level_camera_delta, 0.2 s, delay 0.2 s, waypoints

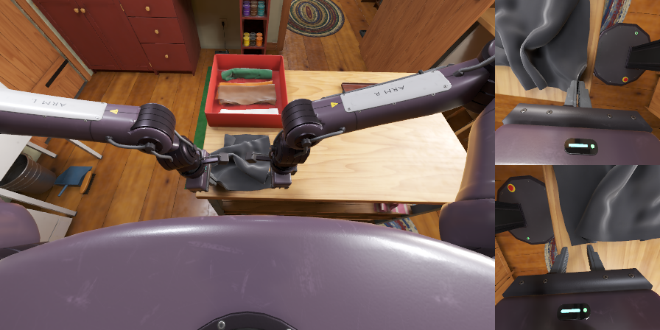R 90 548 230, -5 100 6, 0 -6 100, 36. L -111 542 218, 21 97 7, 0 7 -100, 3. Base. Head 0 63. Camera 602, 1 89 46, 100 -1 0

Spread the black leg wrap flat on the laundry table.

R505510500500500500503 L500500500500501500501 B500500500 E500500
